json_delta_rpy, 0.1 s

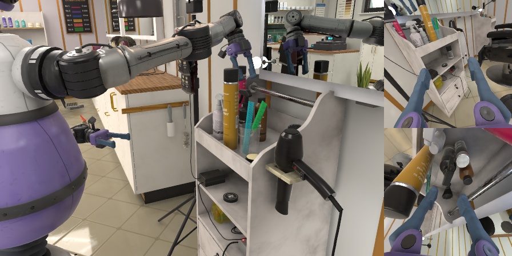R 578 -572 1076, -23 -33 -92, 75 -66 5, 44. L 454 -81 824, -14 -99 0, -99 14 0, 82. Camera -551 -704 1246, 91 28 -31, 29 -96 -3

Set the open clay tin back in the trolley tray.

{"right": {"position": {"x": -1.8, "y": 1.1, "z": -5.3}, "rotation": {"roll": 0.2, "pitch": 0.7, "yaw": -1.2}}, "left": {"position": {"x": 0.0, "y": -0.1, "z": 0.0}}}
